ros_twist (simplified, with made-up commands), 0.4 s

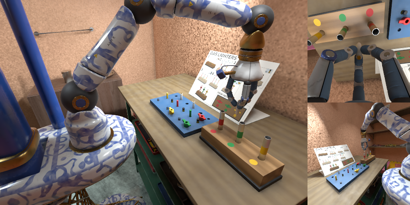R 547 -205 185, -1 1 -100, 63 77 0, 8, tips 0 -12 146, 11 6 146, -10 5 146. Base. Camera 102 -544 456, 33 83 -45, 92 -40 -6

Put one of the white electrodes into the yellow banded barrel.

twist: {linear: {x: -0.035, y: -0.208, z: 0.053}, angular: {x: 0.00, y: 0.02, z: 0.00}}
gripper: {position: 0.000}
thumb: {thumb_x: 0.000, thumb_y: 0.000, thumb_z: 0.000}
index: {index_x: 0.000, index_y: 0.000, index_z: 0.000}
middle: {middle_x: 0.000, middle_y: 0.000, middle_z: 0.000}
cmd_vel: {linear: {x: 0.000, y: 0.000}, angular: {z: 0.000}}
